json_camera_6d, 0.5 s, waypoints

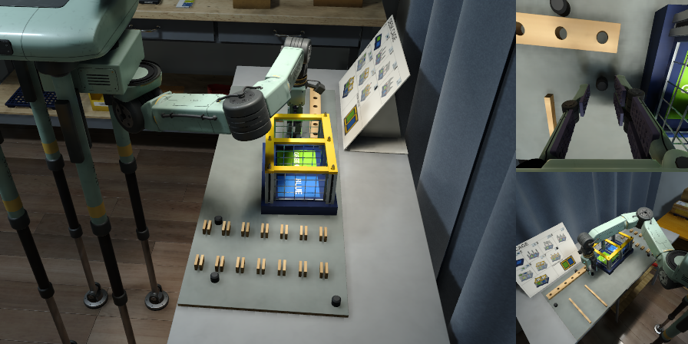R 109 -144 1605, 0 78 63, 1 63 -78, 34. Base. Camera 1767, 0 -78 -62
{"arm": {"position": [0.109, -0.144, 1.605], "rotation": [1.000, -0.004, 0.004, 0.006, 0.625, -0.780], "gripper": 0.034}, "base": [0.000, 0.000, 0.000]}

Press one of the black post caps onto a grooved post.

{"arm": {"position": [0.109, -0.128, 1.618], "rotation": [1.000, -0.004, 0.004, 0.006, 0.625, -0.781], "gripper": 0.008}, "base": [0.000, 0.000, 0.000]}
